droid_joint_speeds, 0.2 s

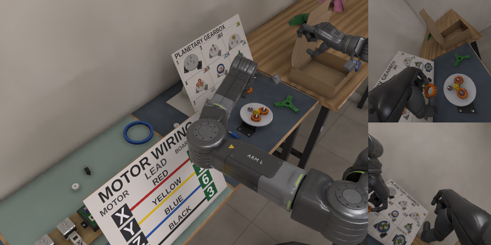R joints 58 64 -45 130 24 -49 52, 521 -204 342, 72 15 -68, 63 27 73, 29, tips 16 16 107, 16 77 108, 6 44 74, -10 40 66, -21 39 59. L joints 86 22 -83 83 75 -50 8, 571 -29 182, 11 -7 -99, -59 80 -12, 21, tips 16 -22 107, 17 -70 108, 6 -45 62, -10 -42 56, -22 -42 51. Torso joints 296. Base. Camera -77 657 958, 59 -38 -72, -54 -84 0

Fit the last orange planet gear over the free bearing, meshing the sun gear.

[0.00, 0.00, 0.00, 0.01, -0.01, -0.01, 0.00, 0.70, 0.000, 0.000, 0.000, 0.000, 0.000, 0.000, 0.000, 0.000, 0.000, 0.000, 0.000, 0.000, 0.000, 0.000, 0.000, -0.11, -0.59, -0.11, -0.89, 0.49, -0.10, -0.72, 0.94, 0.000, 0.000, 0.000, 0.000, 0.000, 0.000, 0.000, 0.000, 0.000, 0.000, 0.000, 0.000, 0.000, 0.000, 0.000, 0.001, 0.000, 0.000, 0.00]
